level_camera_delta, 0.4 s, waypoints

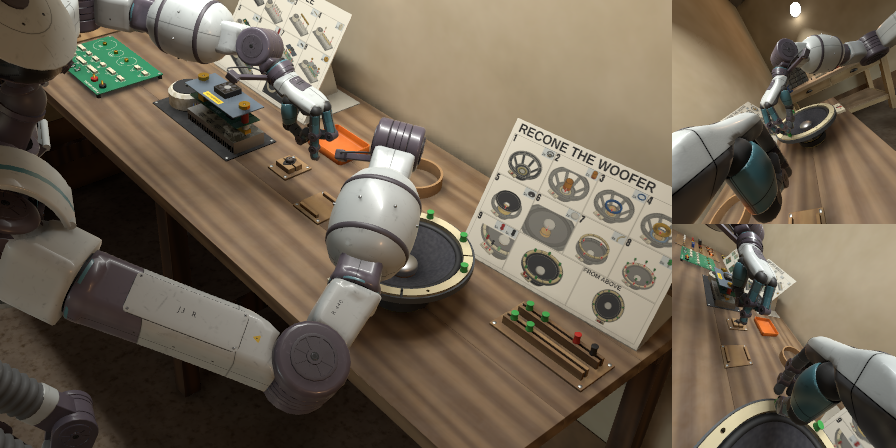R 126 1017 1436, 0 100 10, 13 -10 99, 6, tips 21 46 153, 34 68 154, 9 77 154. L -13 1003 1576, 20 94 -27, -77 33 55, 0, tips 29 -54 100, 26 -60 154, 8 -55 93. Base. Camera 1172, 2 60 80, 100 -3 0

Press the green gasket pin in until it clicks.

R566482443499521500514t500493500i500509500m500502500 L580502429500500500500t501499500i499500500m500500500 B500500500
